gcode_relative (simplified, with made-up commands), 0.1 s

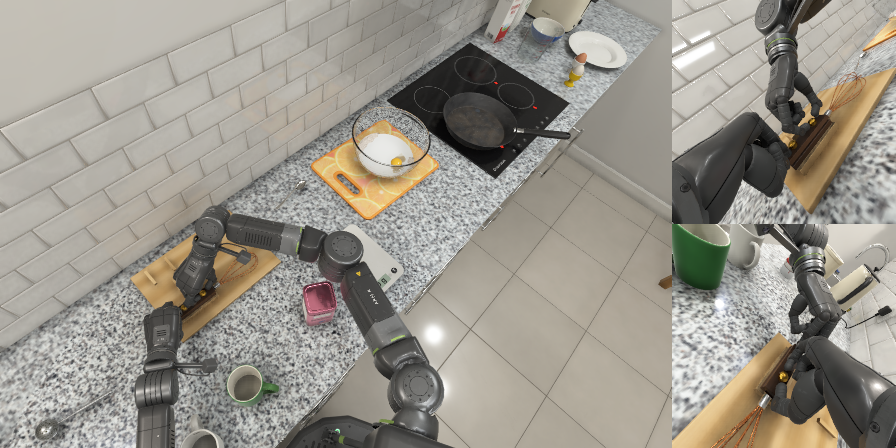R 563 -322 48, 1 0 -100, 25 97 1, 11, tips 18 29 106, 17 65 108, 7 44 74, -10 40 66, -22 39 60. L 591 -249 55, 25 -45 -86, -42 74 -52, 0, tips 21 -44 80, 17 -51 125, 6 -44 75, -10 -40 66, -22 -38 60. Base. Camera 211 -42 1046, 8 -52 -85, -95 -30 10

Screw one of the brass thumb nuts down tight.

T1 G91 G1 X-0.7 Y0.7 Z-0.1 A-0.1 B0.3 C-1.3 S10.3
T1 M100 (thumb) -0.4 1.3 -0.2
T1 M100 (index) 0.1 -0.9 0.1
